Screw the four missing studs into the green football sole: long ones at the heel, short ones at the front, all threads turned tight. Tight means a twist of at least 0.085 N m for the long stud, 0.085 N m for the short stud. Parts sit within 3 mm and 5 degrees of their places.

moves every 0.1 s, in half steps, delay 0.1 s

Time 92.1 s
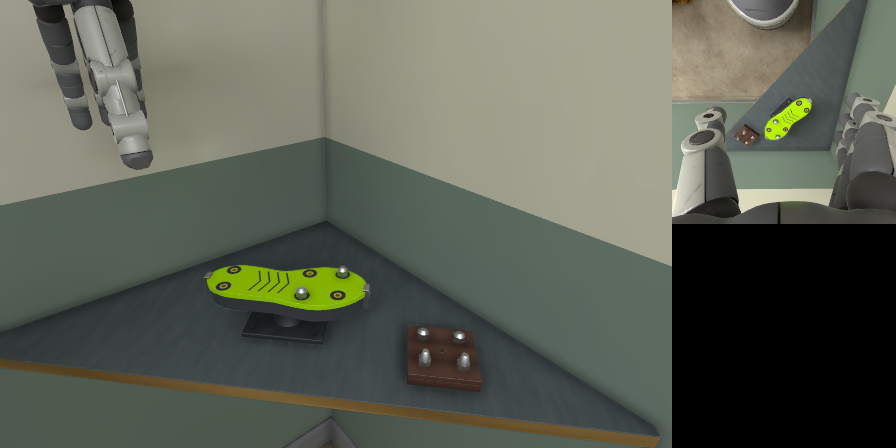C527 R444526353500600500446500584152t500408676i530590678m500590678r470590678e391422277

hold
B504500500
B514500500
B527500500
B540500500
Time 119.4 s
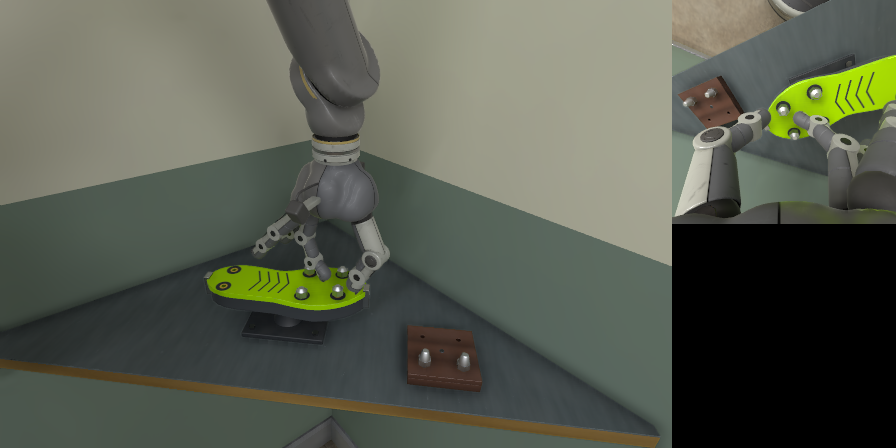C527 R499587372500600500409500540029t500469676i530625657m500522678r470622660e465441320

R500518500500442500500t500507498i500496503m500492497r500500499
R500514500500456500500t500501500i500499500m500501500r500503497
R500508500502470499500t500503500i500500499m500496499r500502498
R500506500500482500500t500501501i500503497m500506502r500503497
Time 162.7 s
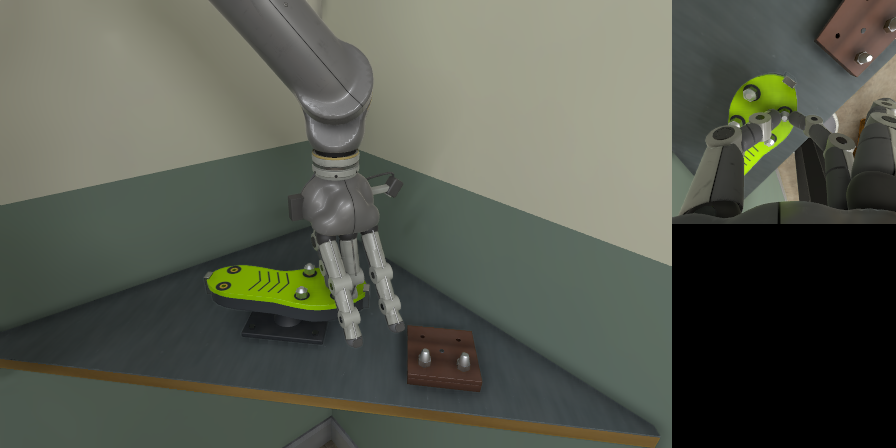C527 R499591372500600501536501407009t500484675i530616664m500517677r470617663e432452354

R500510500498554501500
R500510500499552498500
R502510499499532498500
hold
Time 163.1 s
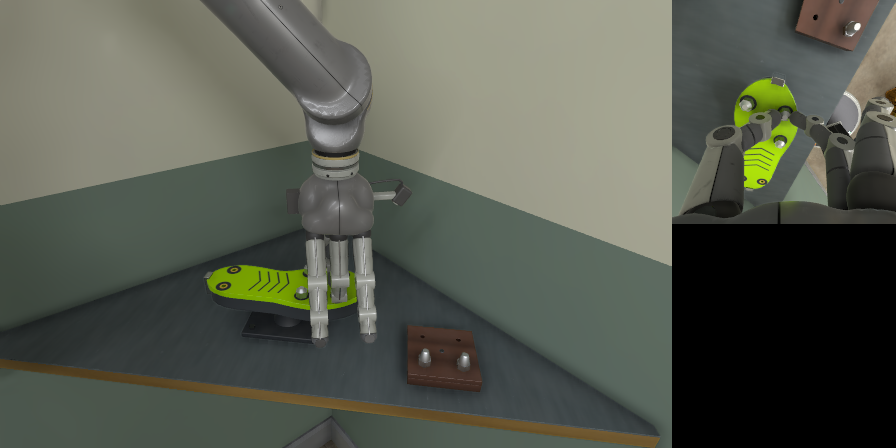C527 R499591373500600501501501400010t500484675i530612667m500518678r470614666e428455357

hold
R503502500500500500500
hold
Ri500505496m500491498r500499501
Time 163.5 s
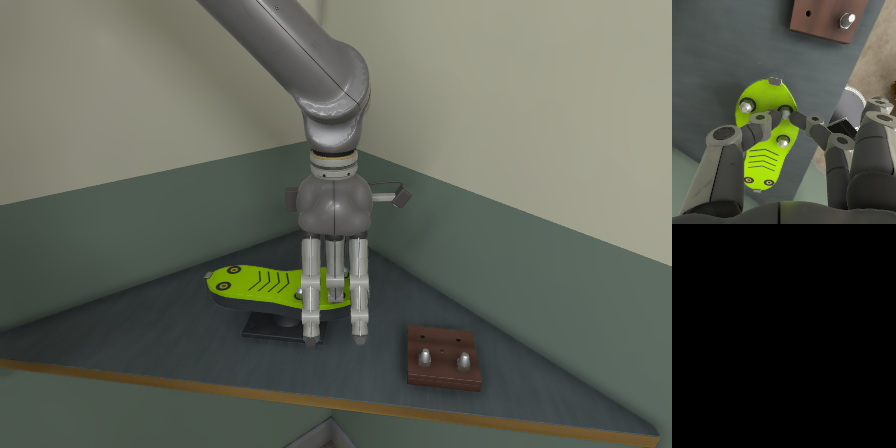C527 R499590373500600501499501400011t500484676i530612667m500518678r470613666e428455357

hold
R500500500
Rm500491497r500501499
hold
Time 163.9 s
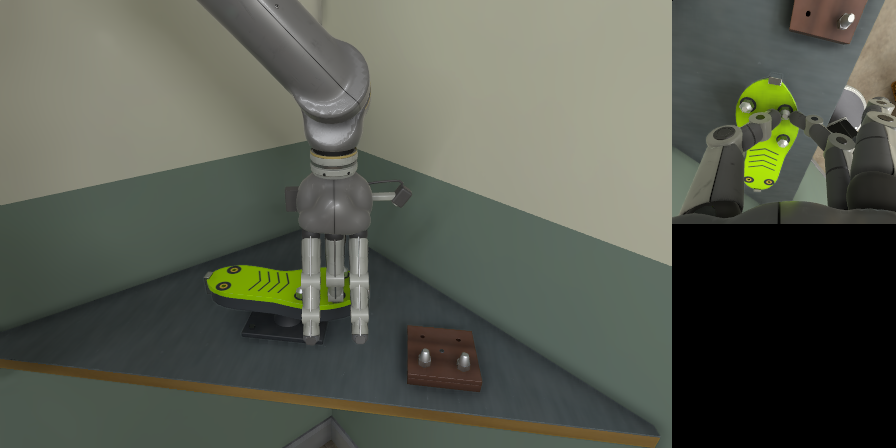C527 R499590373500600501499501400010t500484676i530613667m500518678r470613666e427454357

hold
R500500500r500499500
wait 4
R502502499t500502499i500503498m500495498
R504508499t500501500i500501500m500499500
R504510499498502501500t500499500m500501500
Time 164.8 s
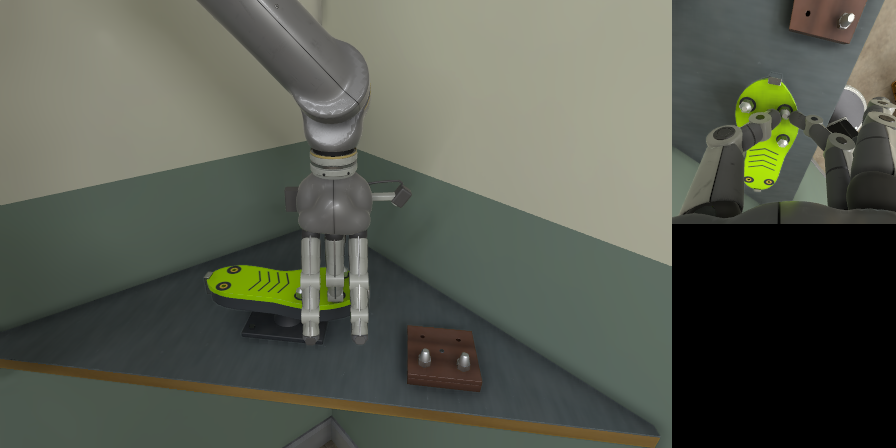C527 R499590373500600501499501400011t500484676i530614666m500518678r470612666e428455357

Rt500497500m500503500
Rt500495500i500498502m500504500
Rt500490500i500501500m500507500r500503498
Rt500489501i500507495m500507501r500507495
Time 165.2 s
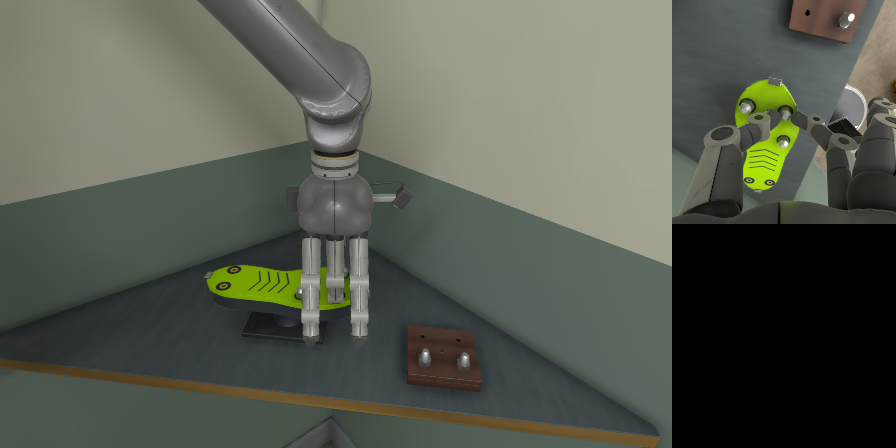C527 R499591373500600500498500400016t500481675i530613667m500520677r470613666e428455357

Rt500489501i500509493m500507501r500509493
Rt500490502i500509492m500507501r500508494
Ri500505495r500506495
Rt500498501i500504496m500498500
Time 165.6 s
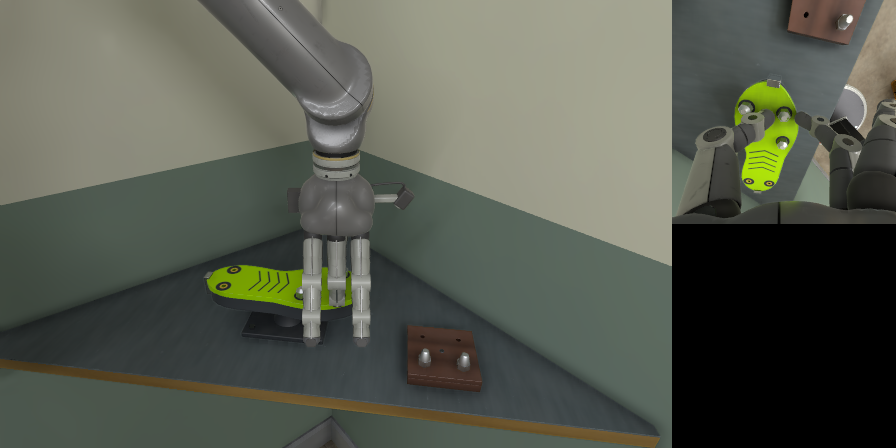C527 R499591372500600500498500400029t500474675i530622660m500527678r470623659e428455357

R500502503t500504499i500498501m500488497r500497502
R498500501t500509498i500493505m500482495r500493506
R500496500t500509498i500492506m500484495r500492506
R500490503500496500500t500497502i500505496m500504502r500504497
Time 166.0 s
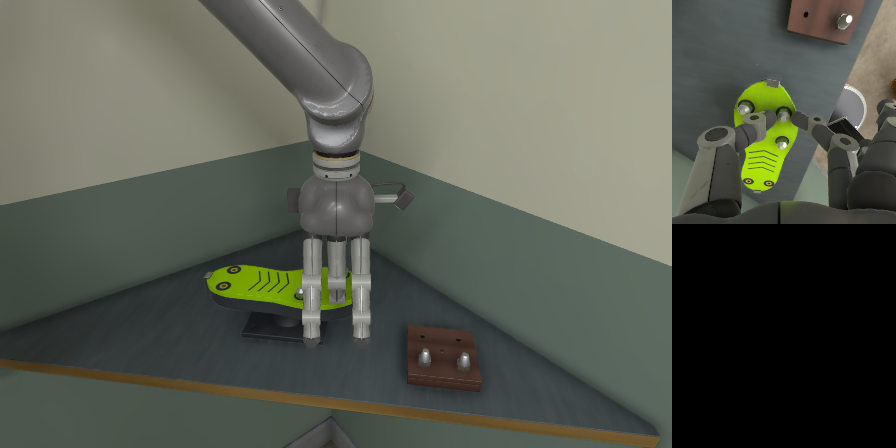C527 R499591372500600500498500400011t500481673i530617663m500515675r470617663e428455357

R500488503500488500500t500493503m500510504r500507494
R498488501500476500500m500511503
R497486502500460500500m500504501
R495484506500440500500t500499500
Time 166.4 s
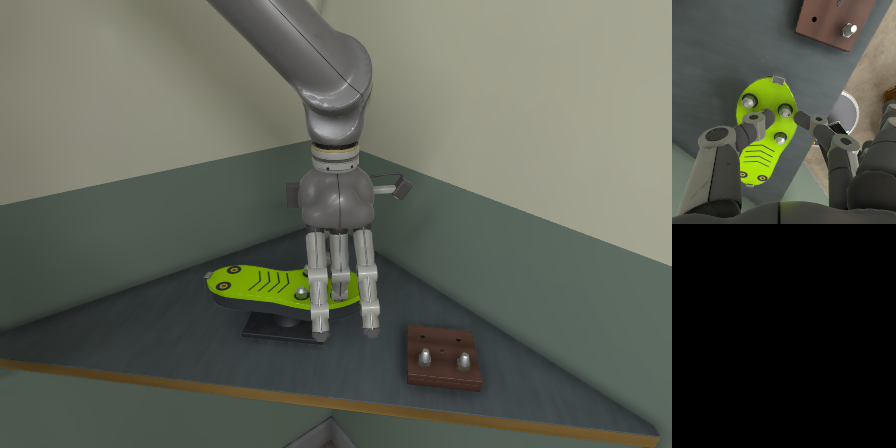C527 R499588373500600500517500402027t500475676i530624657m500525678r470624657e429452354

R493486510500422500500m500499500
R491490512500408500500
R488492514500398500500
R486492518500394500500
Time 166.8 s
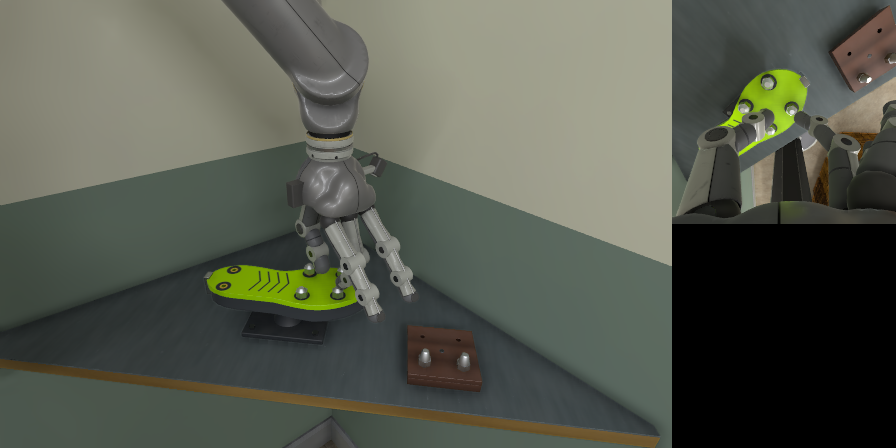C527 R497585376500600500577500436026t500475676i530624657m500524678r470624657e433446348

R484494519500392500500
R483498520500392500500
R483500523501392502500
R483500523500392500500
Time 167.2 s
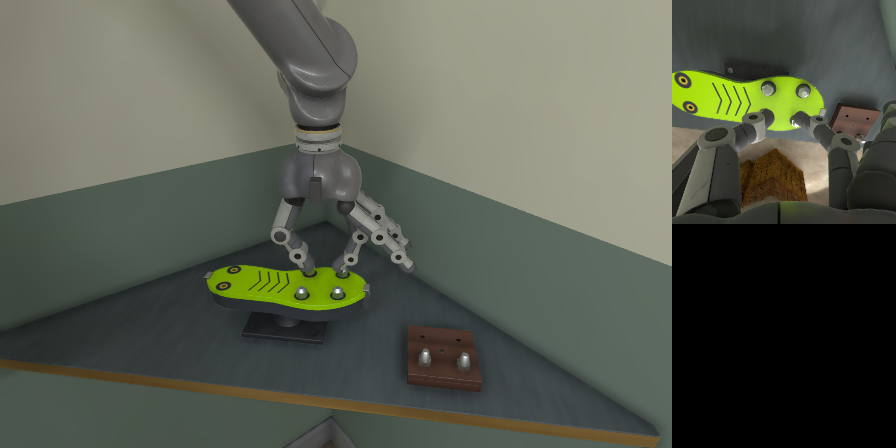C527 R493585380500600500599500515026t500475676i530624657m500524678r470624657e439442342

R483502520500392500500e519496486
R484504519500392500500
R486506518500392500500
R488508514498392501500
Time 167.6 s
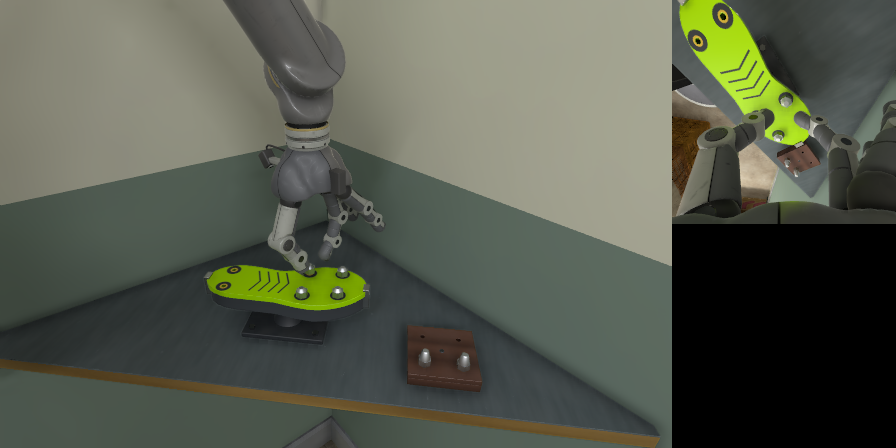C527 R489585385501600500554500584026t500475676i530624657m500524678r470624657e444441339

R490510510498392501500
R493512508501392502500
R496512505501392502500
R498510501500392500500
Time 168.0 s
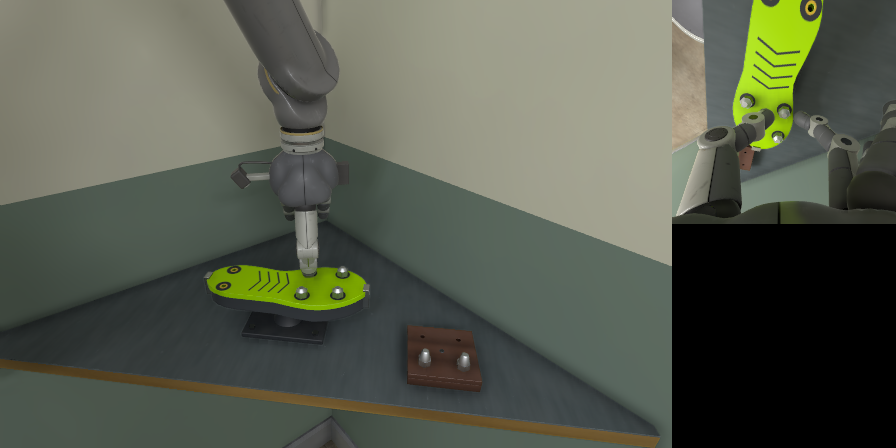C527 R488588387500600500472500596026t500475676i530624657m500524678r470624657e452443335

R498508501500392500500
R500508500500396500500
R502506499500402500500e528506484
R500504500500414500500
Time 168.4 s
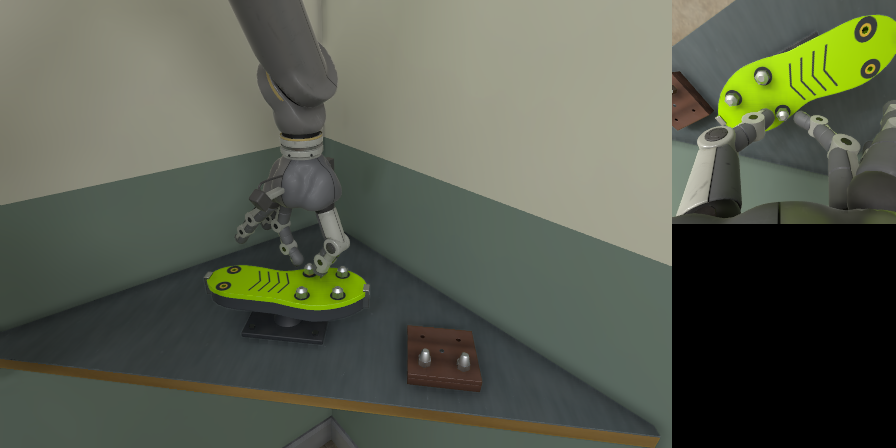C527 R488589387500600500411500545026t500475676i530624657m500524678r470624657e460444331

R500504500500430500500
R500504500500448500500
R500502500501468502500
R499500498500484500500
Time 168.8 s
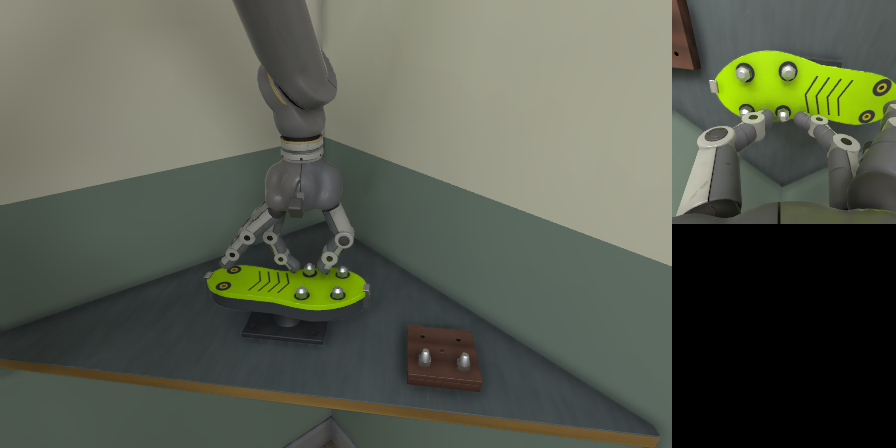C527 R488590387500600500400500505026t500475676i530624657m500524678r470624657e464445328

R499500498500494500500
R500500500
hold
hold
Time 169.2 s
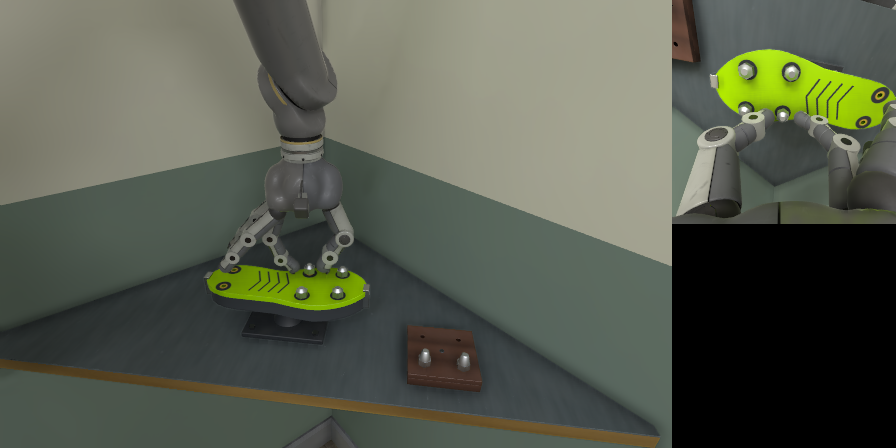C527 R488590387500600500400500502026t500475676i530624657m500524678r470624657e464445328

R500500500500502500500t500505500m500494500
R500500500500506500500
R500500500500510500500t500505500m500494500
R500500500500516500500t500505500m500494500
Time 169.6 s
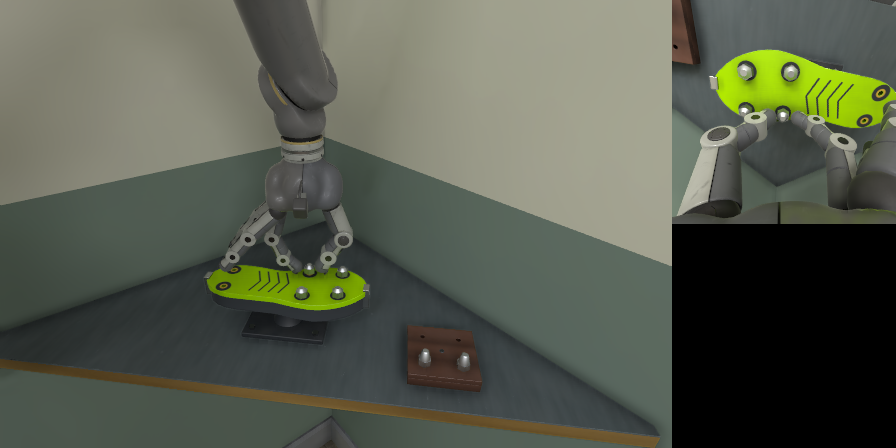C527 R488590387500600500400500506016t500479676i530624657m500519679r470624657e463445328

R500500500500538500500t500505500m500494500
R500500500500562500500t500499500m500494500
R499500498500584500500t500503499i500499501m500495498r500499502
R499502498500600500500t500504498i500496504m500494497r500496504
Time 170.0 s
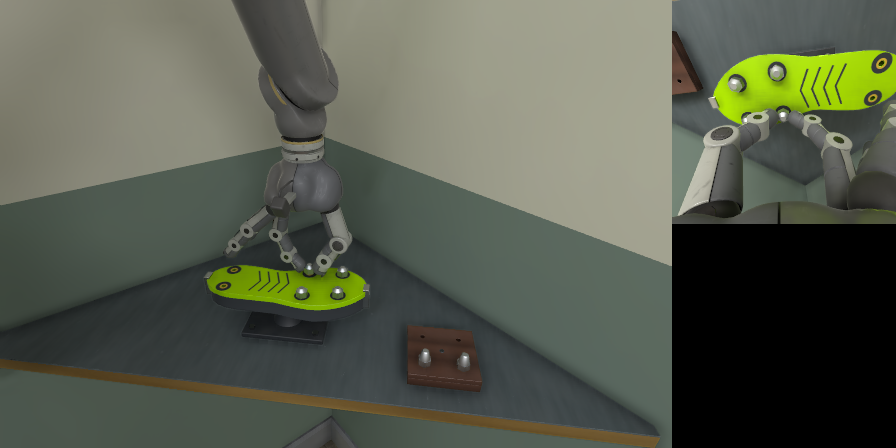C527 R488590387500600500413500549012t500479676i530624657m500515679r470625657e460445331

R502502499500606500500t500507498i500494505m500494497r500493506e463496528
R499500498500606500500t500506499i500492506r500493506
R499500498500606500500t500505499i500492506m500493498r500492506
R499500498500606500500i500493505r500493505
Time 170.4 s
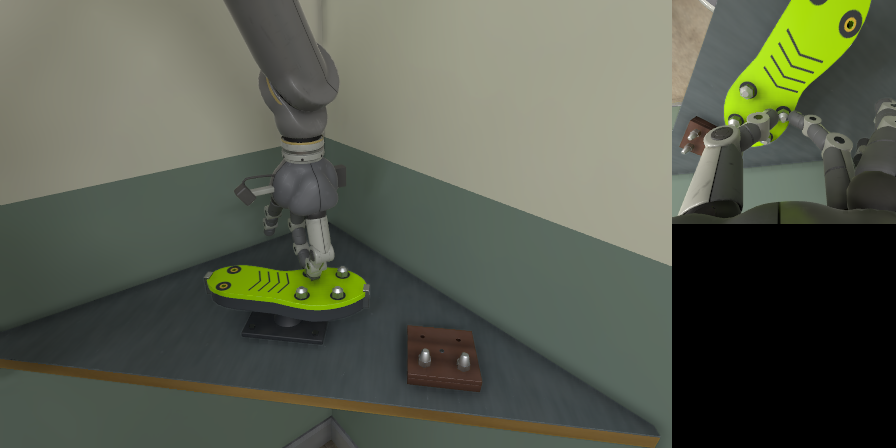C527 R488590387500600500478500597011t500481676i530616664m500516679r470617664e452444337

R497500500500606500500
R497500500500606500500i500494504m500492497r500495503
R497500500500606500500
R497500500500606500500
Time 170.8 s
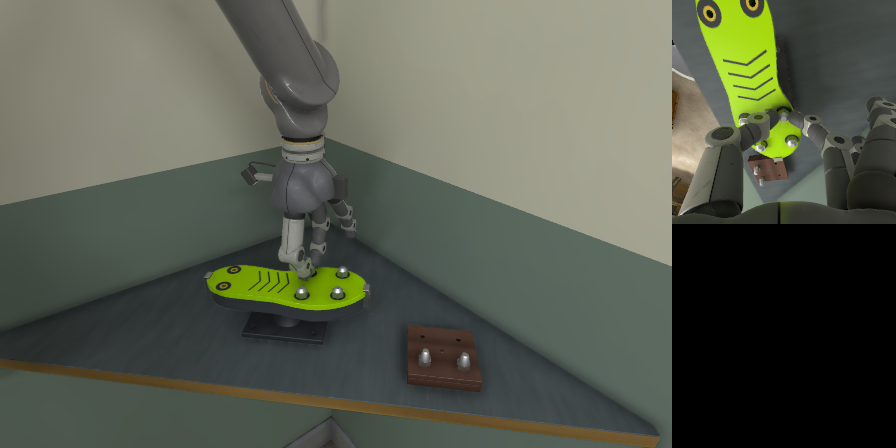C527 R488590387500600500557500582011t500481676i530609668m500516679r470610668e445444342

R497500500500606500500r500498501e461510527
R497500500501606502500
R497500500500606500500
R497502500500606500500
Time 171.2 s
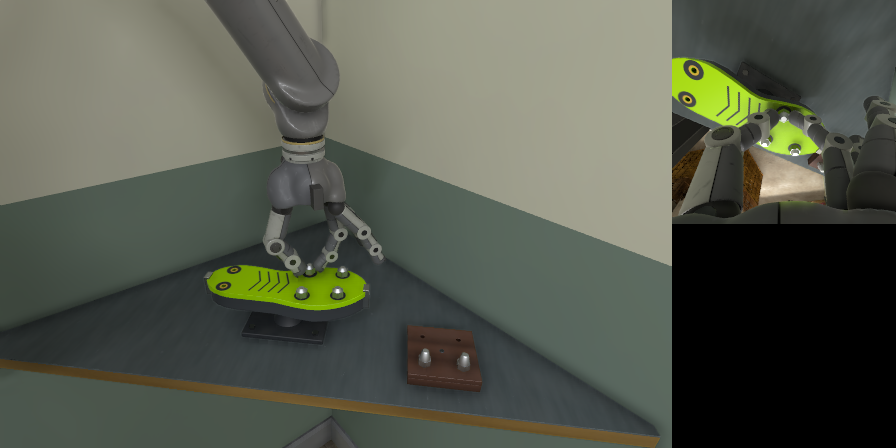C527 R488590387500600500599500513011t500481676i530608669m500516679r470608669e436447348

R497500500500606500500
R497500500500606500500e454520532
R497502500500606500500
R497500500500606500500
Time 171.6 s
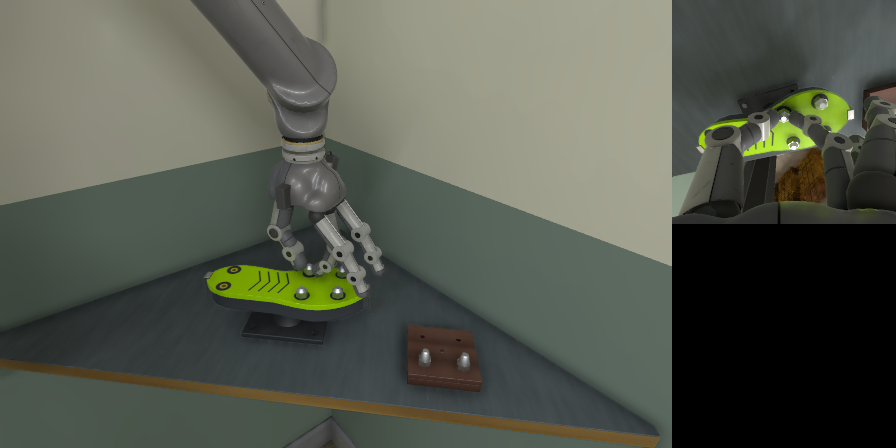C527 R488590387500600500577500436011t500481676i530608669m500516679r470608669e427451354

R497500500500606500500
R497500500500606500500
R498500501500606500500
R498498501500606500500
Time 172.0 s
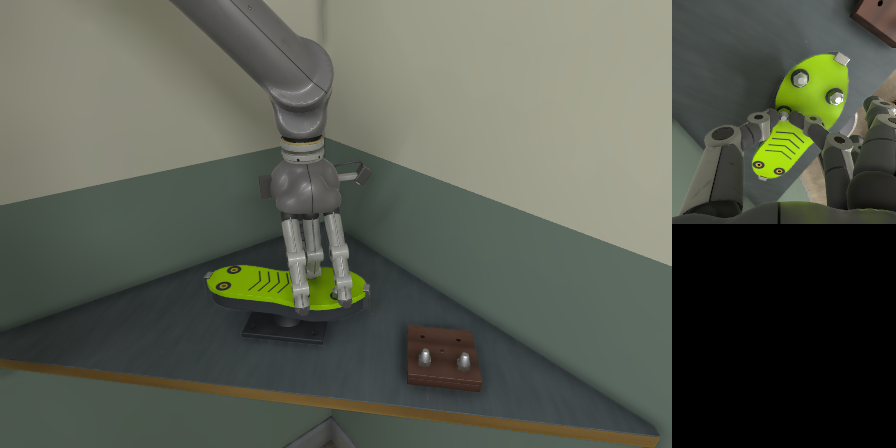C527 R488590387500600500504500400011t500481676i530608669m500516679r470608669e418457360

R498498501500606500500
R498500501500606500500
R498500501500606500500
R498500501500598500500e461548522
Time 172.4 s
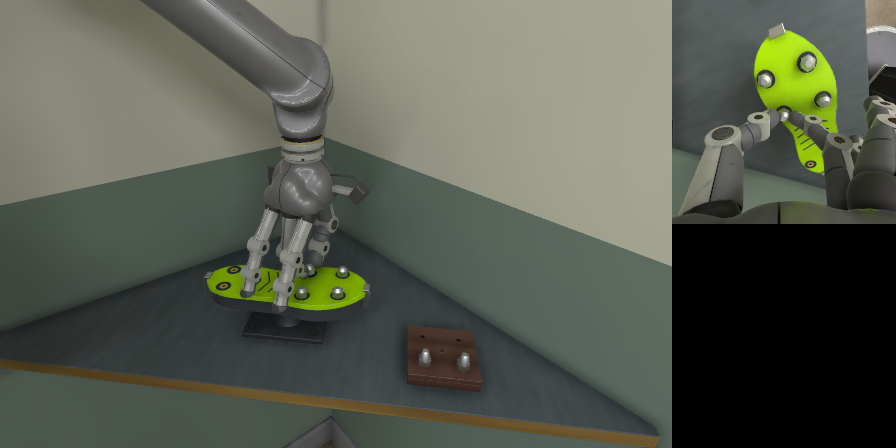C527 R488590387500600500429500430011t500481676i530608669m500516679r470608669e409466365

R498500501500560500500
hold
hold
hold
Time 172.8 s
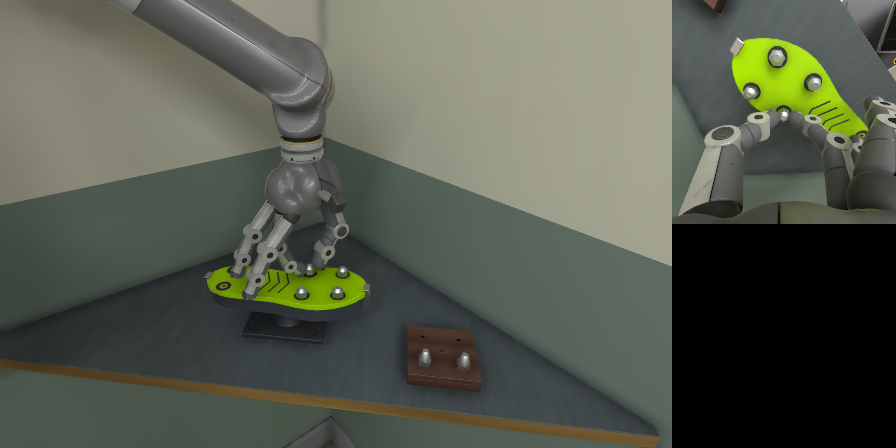C527 R488590387500600500413500451011t500481676i530608669m500516679r470608669e405470367

R500500500500496500500t500503499m500494498
R500500500500490500500t500501499m500498499
R499500498500478500500t500499500m500501500
R500500500500462500500t500498500m500502500
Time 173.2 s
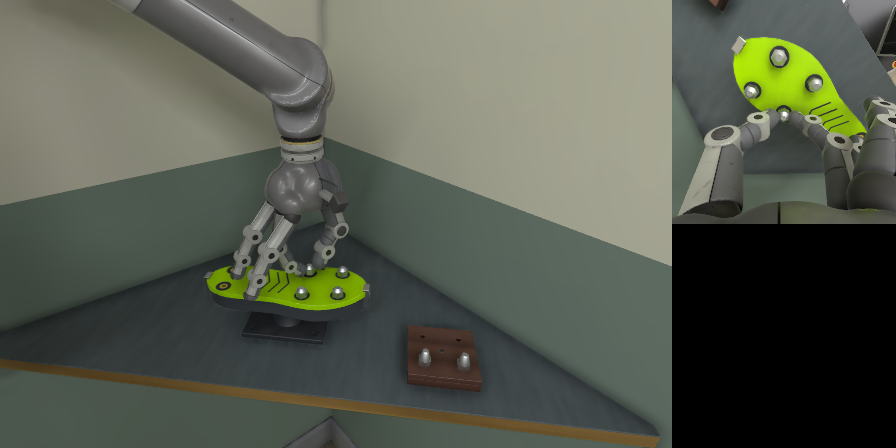C527 R488590387500600500417500444013t500480676i530608669m500517679r470608669e406469367

R500500500500442500500t500497500m500504500
R499500498498426501500t500496500m500504500
R500500497498414501500t500495500i500508495m500506500r500508495
R502500499500404500500i500512492m500504499r500511492
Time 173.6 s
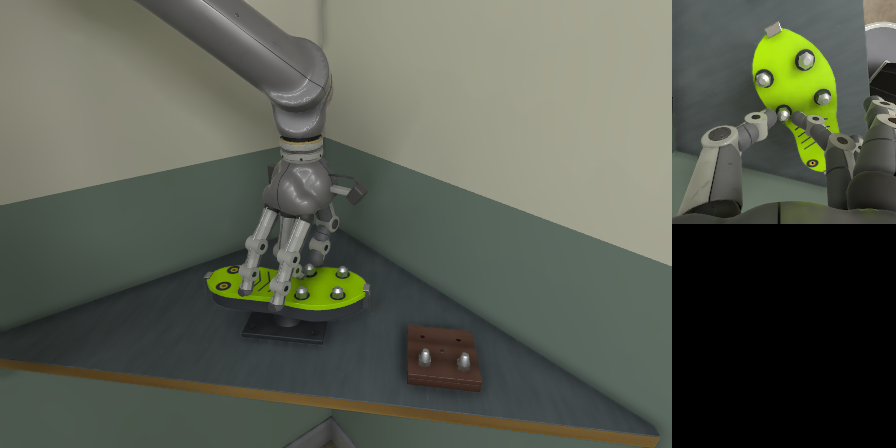C527 R487590387500600500458500409021t500476676i530610668m500521679r470610668e412462363

R502498499500400500500t500499499i500512491m500502499r500512492
R502498499500400500500i500508493r500509493
R500500500500400500500r500505496
R500500500501400502500i500503497r500502498
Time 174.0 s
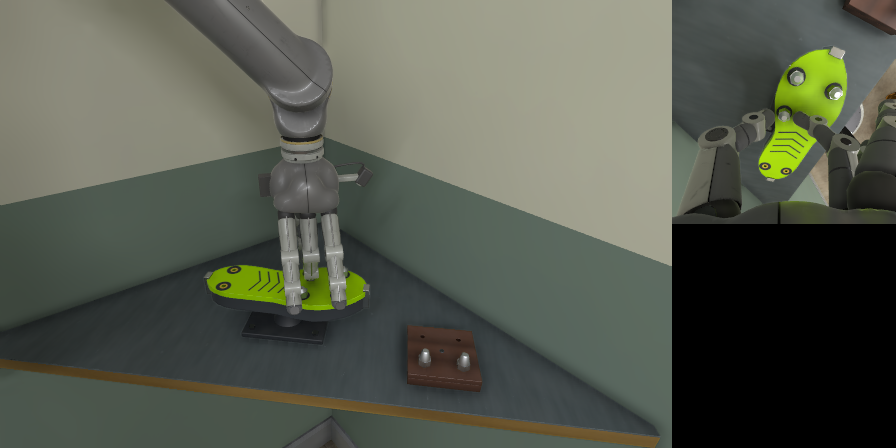C527 R488590387500600500534500406024t500475676i530622659m500523678r470621660e421455358

R502498499501402502500r500505496
R502498499500400500500
R499498498500400500500r500502498
R500500500500402500500i500501500e531484479
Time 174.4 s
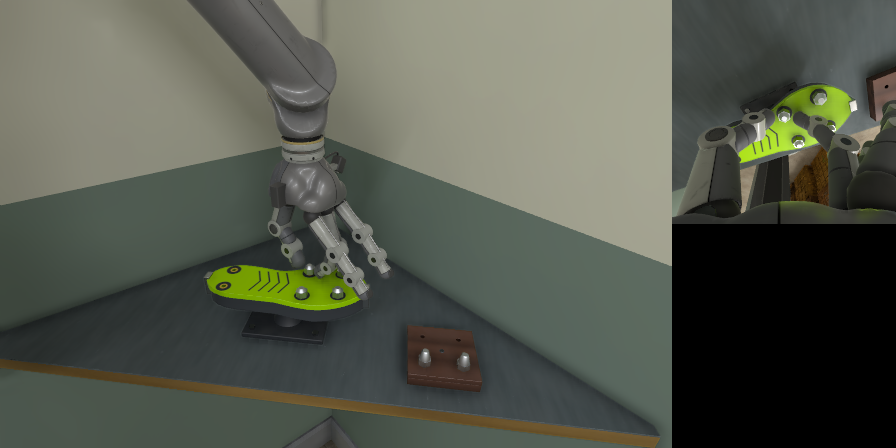C527 R488590387500600500591500458024t500475676i530624657m500523678r470625657e430449352

R500502500500402500500
R500500500500400500500
R500498500500400500500
R502498499500400500500
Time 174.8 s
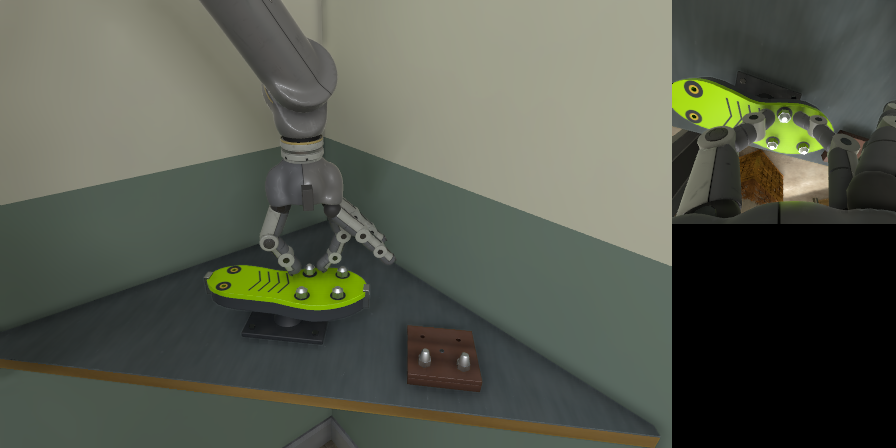C527 R488590387501600500594499534024t500475676i530625657m500523678r470624657e438446347

R500500500498400501500
R500502500498400501500
R500500500501402502500
R500498500501402502500
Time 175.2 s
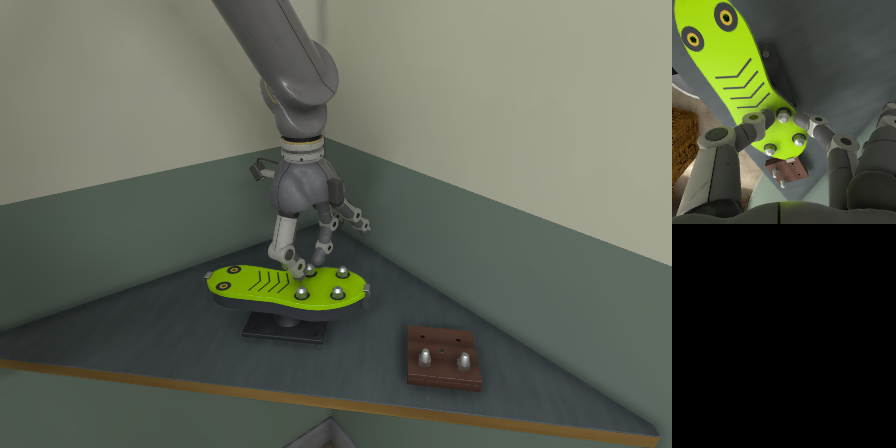C527 R488590387500600500543500590024t500475676i530625657m500523678r470624657e446444341

R500498497500400500500
R500500500500400500500
R500502500500402500500e527500482
R500500500500402500500
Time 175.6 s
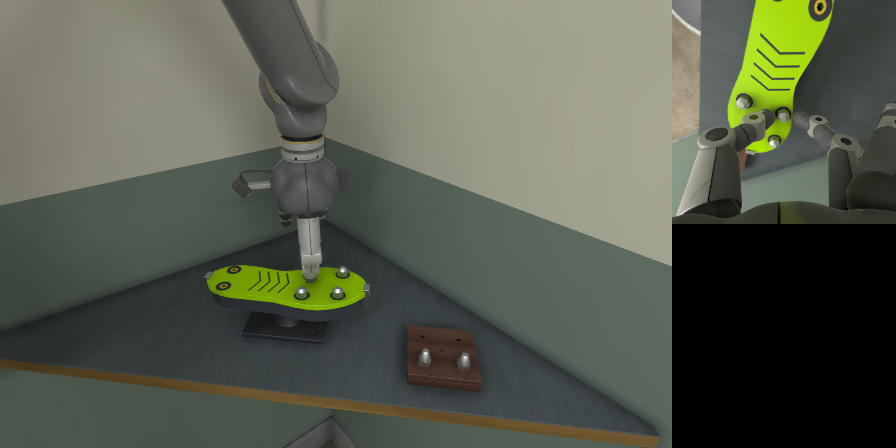C527 R488590387500600500467500594024t500475676i530625657m500523678r470624657e453444336

R499500498500400500500
R500500500500400500500
R500500500500400500500
R500500500500400500500
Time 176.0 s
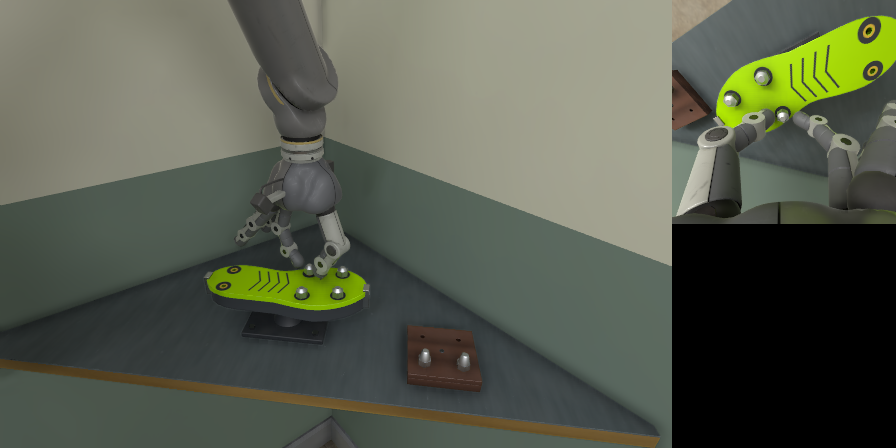C527 R488590387500600500410500543024t500475676i530625657m500523678r470624657e460445331

R499500498500402500500
R502500499500402500500
R500500500500400500500e527508482
R500500500500408500500
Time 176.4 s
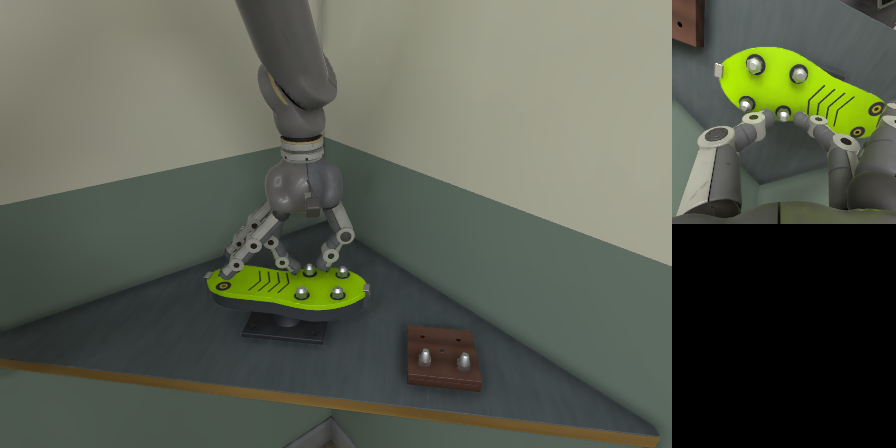C527 R488590387500600500406500467024t500475676i530625657m500523678r470624657e467446326

R500500500500444500500
R500500500500482500500
hold
hold
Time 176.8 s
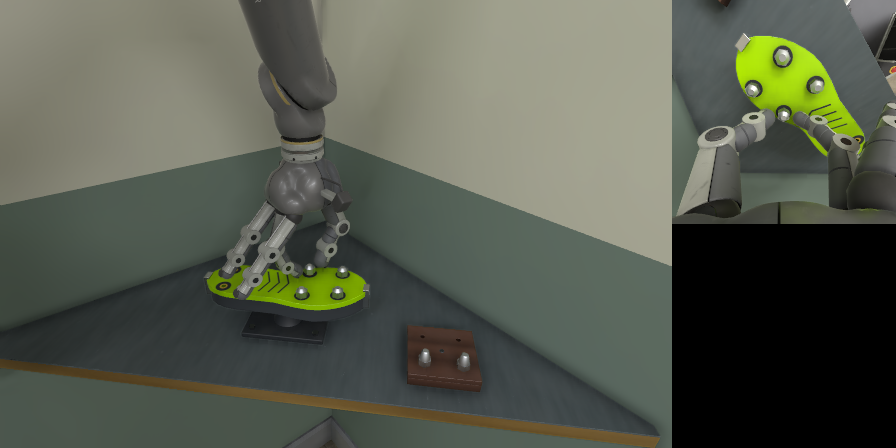C527 R488590387500600500417500444024t500475676i530625657m500523678r470624657e469447325

Rt500503500m500497500
R502500499500504500500t500504500m500496500
Rt500504500m500496500
R500500500500506500500t500504500m500496500
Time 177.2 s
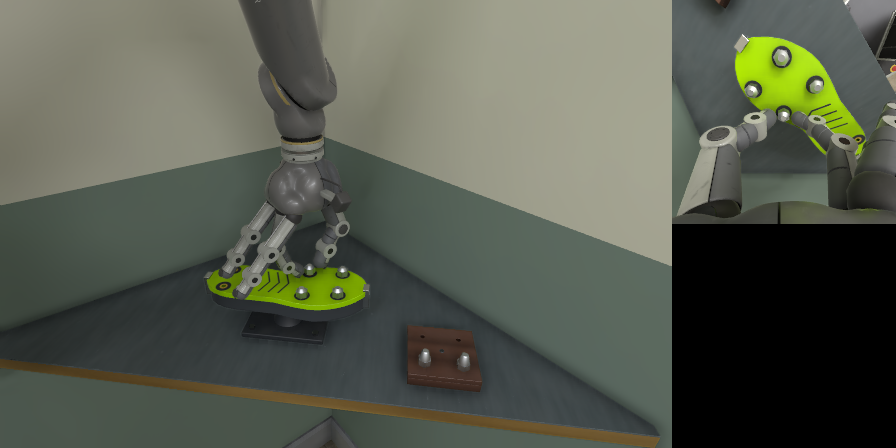C527 R488590387500600500416500446017t500478675i530625657m500519678r470624657e469447325

R500500500500510500500t500504500m500496500
R500500500500518500500t500504500m500496500
R498500501500538500500t500499500m500499500
R500500500500562500500t500502499i500498502m500495498r500497502
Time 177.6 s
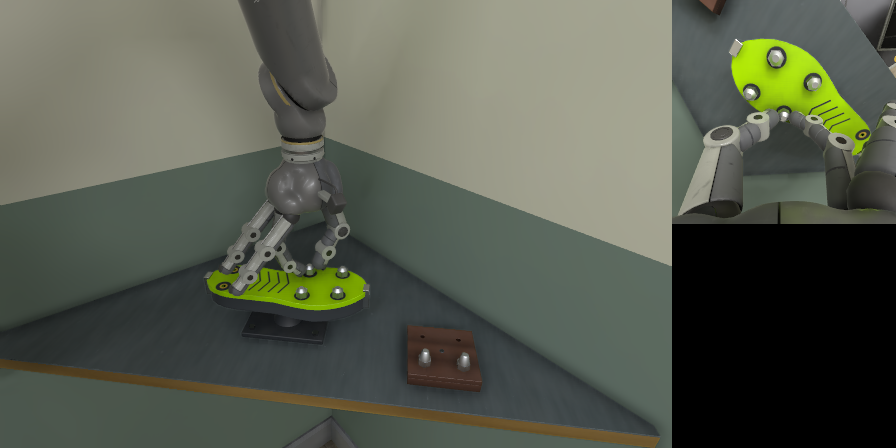C527 R488590387500600500408500461013t500481676i530625657m500517678r470624657e467446326

R500500500500582500500i500495504r500493506
R500500500500596500500t500504499i500493506r500492506
R500500500500602500500i500494505r500492506
R499500498500602500500i500493505r500492506e467494525
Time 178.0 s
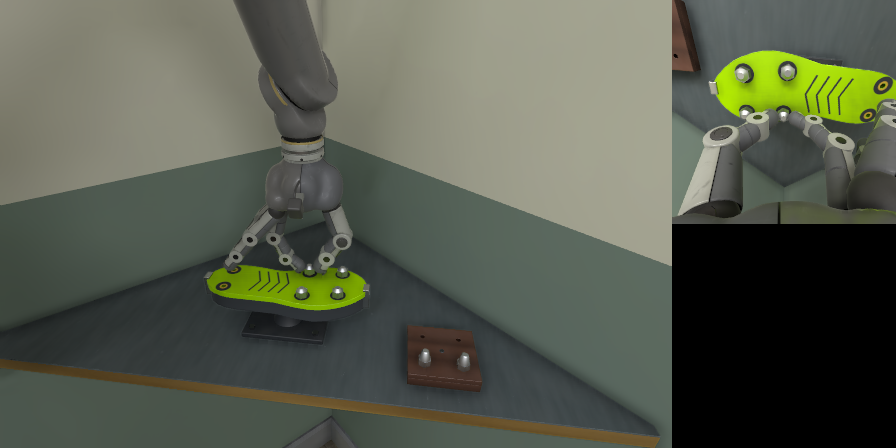C527 R488590387500600500405500531012t500481676i530618662m500516678r470616664e462445330

R499500498500602500500r500494505
R500500500500602500500i500495503r500495503
R499500498500602500500i500494504
R499500498500602500500
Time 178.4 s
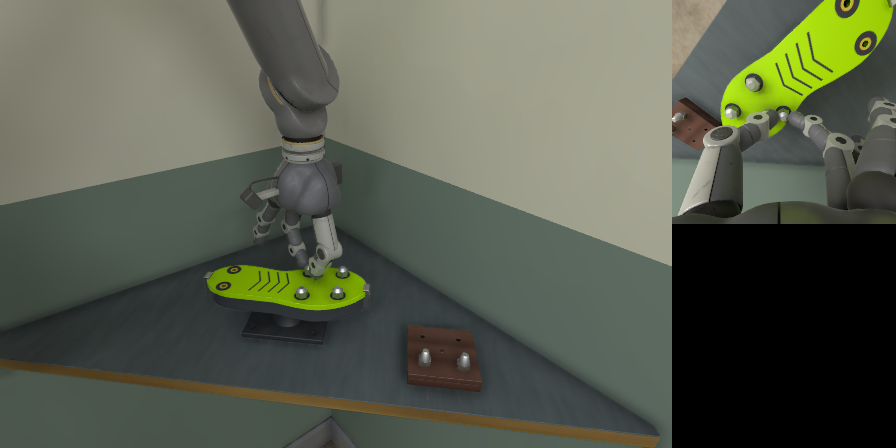C527 R488590387500600500456500590012t500481676i530611667m500516678r470608669e454444335

R497500500500602500500
R497500500500602500500e464502525
R497500500500602500500
R497500500500602500500
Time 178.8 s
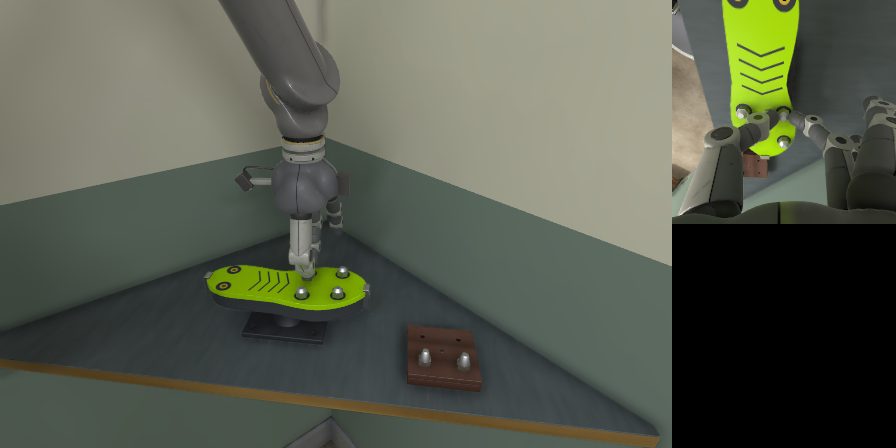C527 R488590387500600500534500594012t500481676i530608669m500516678r470609669e447444341

R497500500500602500500
R497500500501602502500
R497500500500602500500e461510527
R497500500500602500500
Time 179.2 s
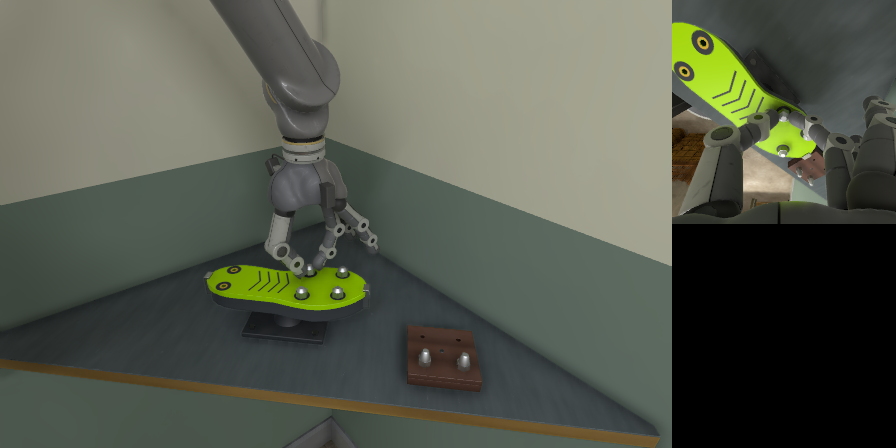C527 R488590387500600500591500541012t500481676i530608669m500517678r470609669e439446346

R498500501500602500500
R498500501500602500500
R498500501500600500500
R497500500500602500500
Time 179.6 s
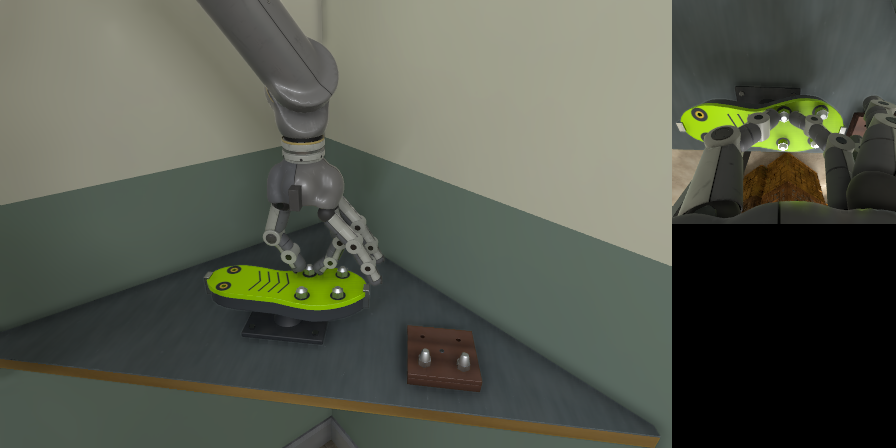C527 R488590387500600500593500464012t500482676i530608670m500517678r470609669e431449351

R498500501500602500500
R498502501500602500500t500502499m500494498r500499501e453528531
R498500501500602500500
R497500500500602500500
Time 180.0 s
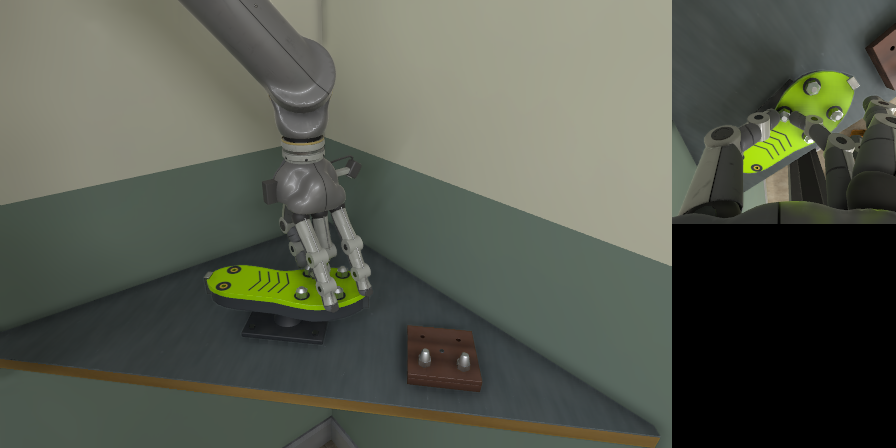C527 R488590387500600500539500408012t500482675i530608670m500517678r470608669e421454358

R499500498500602500500
R500498500500602500500
R498498501498602501500
R498500501498602501500
